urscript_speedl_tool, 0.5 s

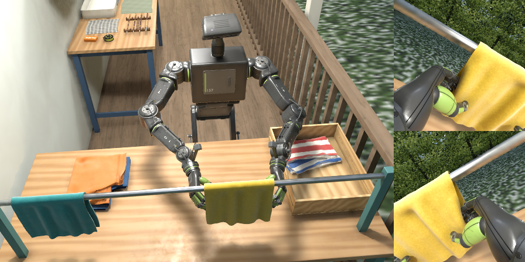R 38 1078 831, 80 38 -46, -46 -10 -88, 35, tips 15 22 124, 21 72 125, 4 72 125, -13 72 122, -28 74 109. L 216 1085 837, -74 38 -55, -56 10 82, 35, tips 15 -22 124, 21 -72 125, 4 -72 125, -12 -72 122, -28 -75 109. Base. Camera 2119, -2 66 75, 100 3 0

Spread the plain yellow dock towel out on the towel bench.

speedl(in_tool([-0.032, -0.017, 0.004, 0.01, -0.01, 0.03]), a=5) # right
rq_move(162) # right
set_thumb([0.000, 0.000, 0.000]) # right
set_index([0.000, 0.000, 0.000]) # right
set_middle([0.000, 0.000, 0.000]) # right
set_ring([0.000, 0.000, 0.000]) # right
set_little([0.000, 0.000, 0.000]) # right
speedl(in_tool([-0.035, 0.020, 0.007, -0.03, 0.00, -0.03]), a=5) # left
rq_move(161) # left
set_thumb([0.000, 0.000, 0.000]) # left
set_index([0.000, 0.000, 0.000]) # left
set_middle([0.000, 0.000, 0.000]) # left
set_ring([0.000, 0.000, 0.000]) # left
set_little([0.000, 0.000, 0.000]) # left
set_base([0.000, 0.000, 0.000])
